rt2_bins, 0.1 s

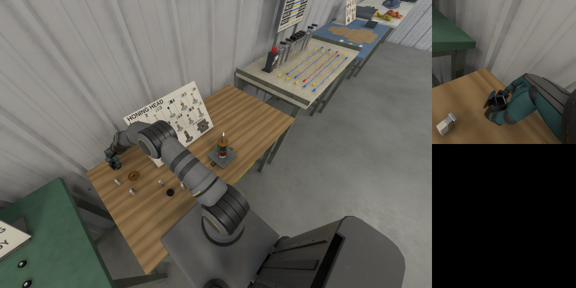R 647 169 67, -7 30 -95, 97 23 0, 27, tips 12 11 105, 12 65 105, 6 37 56. Base. Camera -7 106 761, 42 -43 -80, -72 -70 0

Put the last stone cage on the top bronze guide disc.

0 111 116 136 129 128 133 215 128 128 128 128 128 128 128 128 127 128 128 128
